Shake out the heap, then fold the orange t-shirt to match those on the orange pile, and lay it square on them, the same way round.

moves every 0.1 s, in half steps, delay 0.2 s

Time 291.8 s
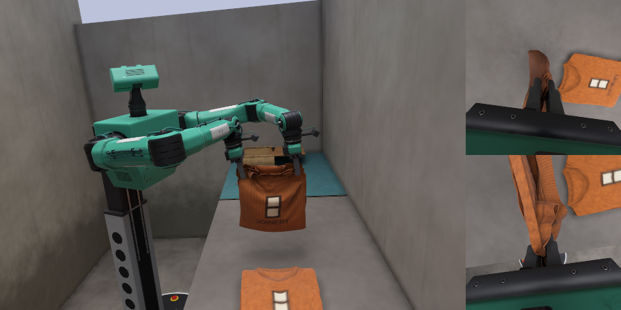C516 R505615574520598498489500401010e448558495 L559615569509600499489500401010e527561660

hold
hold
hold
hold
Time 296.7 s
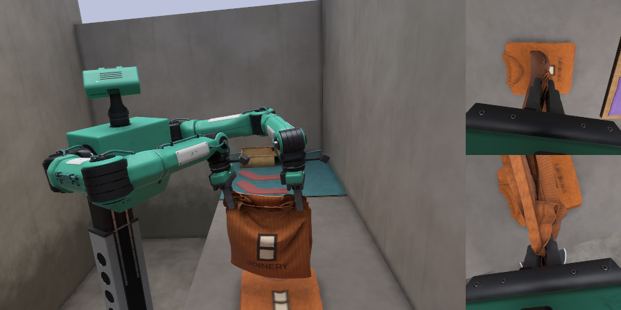C516 R493614506519598494473500404010e425557436 L546615491509600498474500404010e529561586

hold
hold
hold
hold
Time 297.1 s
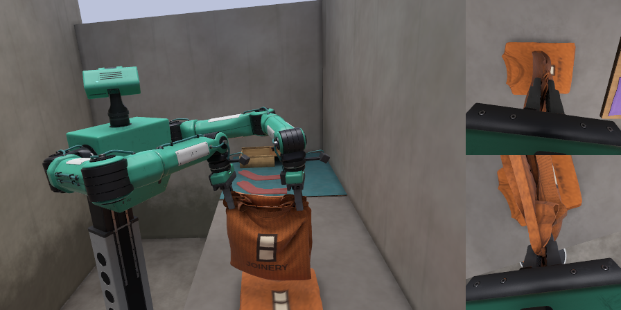C516 R493614506519598494473500404010e425557436 L546615491509600498474500404010e529561586

hold
hold
hold
hold
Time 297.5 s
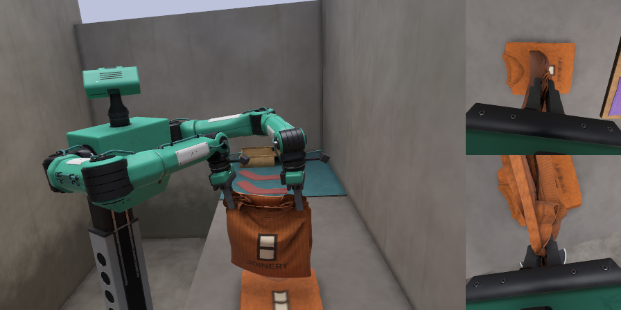C516 R493614506519598494473500404010e425557436 L546615491509600498474500404010e529561586

R498500493 L498498496
R498500487498500499500 L498500490498498499500
R498500480498498499500 L499502486
R498502477497496500500 L501502483497498500500
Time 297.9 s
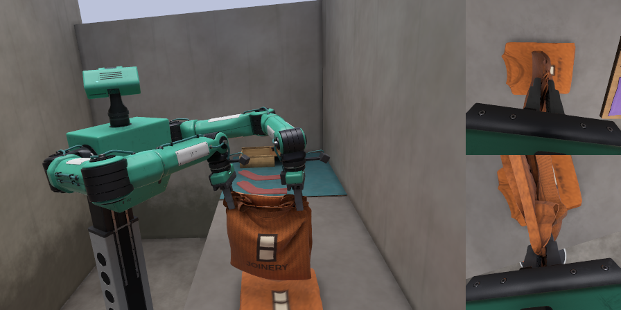C516 R494615505519598494473500404010e424558436 L546615491509600498474500404010e529561586

R499502473497498500500 L500500479497498500500
R502502470496498499500 L499502476496498499500
R501504464496496499500 L502504473496496499500
R501504462496496499500 L503504471496496499500
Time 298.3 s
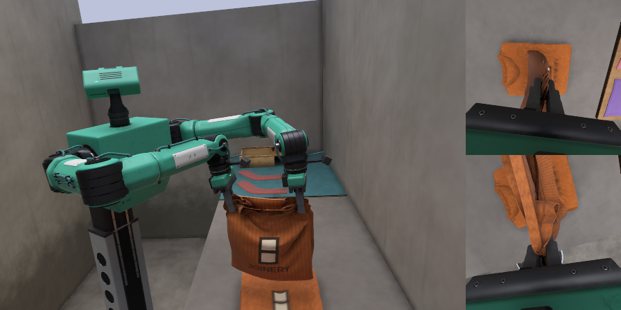C516 R494615500519598493475498403010e422558434 L547615487509600496476498403010e528561582

R501504459496496499500 L502504467496496499500
R501504459494496498500 L503504466496496499500
R501504456494496498500 L503502466494496498500
R501504456496496499500 L504502467494494498500
